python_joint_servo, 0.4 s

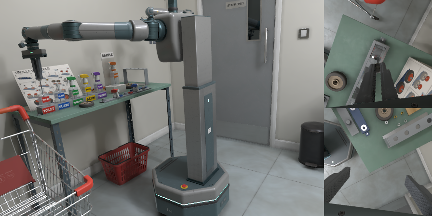R joints 122 57 -102 113 -68 97 2, 512 -327 1217, 0 0 -100, 79 -61 0, 125. L joints 97 65 -95 60 -88 93 -63, 617 676 1067, 0 0 -100, 85 53 0, 11. Torso joints 774. Base. Camera -887 1410 1222, 59 -76 -26, -80 -60 -8
right.servo_j([2.137, 1.003, -1.783, 1.970, -1.193, 1.698, 0.043])
right.gripper.move(0.125)
left.servo_j([1.690, 1.129, -1.654, 1.046, -1.543, 1.618, -1.098])
left.gripper.move(0.011)
torso.move(0.774)
base.move(0.000, 0.000, 0.000)

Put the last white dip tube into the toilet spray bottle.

left.servo_j([1.596, 1.135, -1.655, 1.056, -1.535, 1.521, -1.094])
left.gripper.move(0.008)
base.move(0.000, 0.000, 0.001)
